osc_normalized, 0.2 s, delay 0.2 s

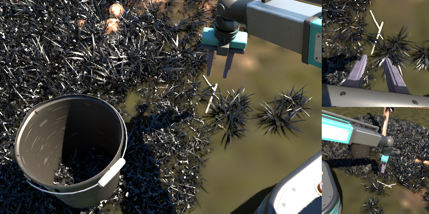R 676 -33 190, 0 0 -100, -71 -70 0, 42. Camera 182 540 1036, 47 -33 -82, -57 -82 0

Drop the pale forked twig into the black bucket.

[0.007, -0.006, -0.170, -0.001, 0.002, -0.084, 0.34]
